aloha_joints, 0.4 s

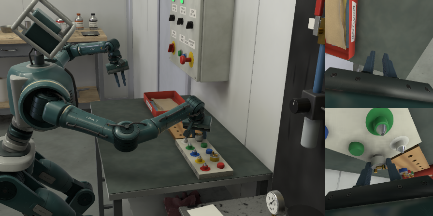R joints 72 33 -59 64 85 -72 -34, 651 -180 49, 31 47 -82, -84 54 0, 36. L joints 118 76 -100 119 -84 93 -46, 402 333 143, 21 0 -98, -98 0 -21, 20. Torso joints 246. Base. Camera 138 -1499 679, 24 91 -34, 97 -25 1
[2.058, 1.321, -1.749, 2.085, -1.471, 1.619, -0.810, 0.18, 1.258, 0.576, -1.025, 1.112, 1.491, -1.265, -0.597, 0.33, 0.246, 0.000, 0.000, 0.000]

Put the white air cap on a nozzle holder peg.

[2.058, 1.321, -1.749, 2.086, -1.471, 1.619, -0.810, 0.18, 1.244, 0.573, -1.025, 1.109, 1.486, -1.252, -0.604, 0.30, 0.246, 0.000, 0.000, 0.000]
